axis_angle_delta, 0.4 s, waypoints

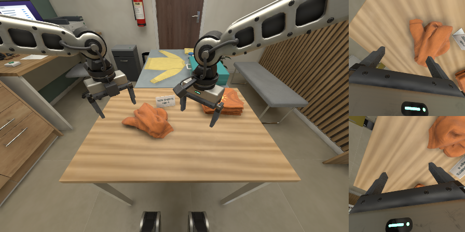R 409 -79 162, 0 0 -100, 64 77 0, 110. L 449 211 162, 0 0 -100, 64 -77 0, 110. Base. Head 0 46. Camera 121 0 452, 70 0 -72, 0 -100 0

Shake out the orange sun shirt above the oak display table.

right position: 1.0 1.8 -0.6; rotation: 0.01 0.00 1.00 2.4; gripper: 6.6
left position: 0.8 0.0 -0.9; rotation: 0.00 0.00 1.00 3.6; gripper: 5.4
head: -0.1 -0.1
